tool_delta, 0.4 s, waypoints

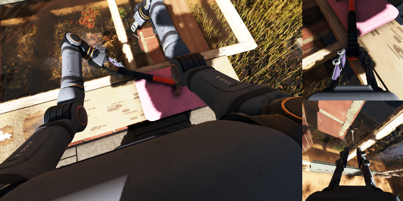R -79 514 664, -38 81 44, -68 7 -73, 24. L -154 569 414, 71 70 -6, -20 12 -97, 34. Camera 1019, 0 92 40, 100 0 0

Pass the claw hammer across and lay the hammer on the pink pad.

R500499500 L525501498500500500466
